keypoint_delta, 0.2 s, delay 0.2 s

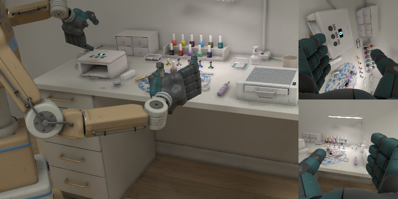R 60 496 1367, 33 -15 93, 93 -8 -35, 106, tips 0 -69 180, 43 62 184, 14 62 184, -14 62 184, -43 62 184. L -334 474 1947, 30 65 70, 47 -74 48, 105, tips 0 70 181, 43 -62 184, 14 -62 184, -14 -62 184, -43 -62 184. Camera 719, -3 40 92, 100 9 0

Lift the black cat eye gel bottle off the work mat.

R495493547526431472462437490t500518500i500482500m500482500r500482500l500482500 L553502503433553494561488467t500485500i500518500m500518500r500518500l500518500
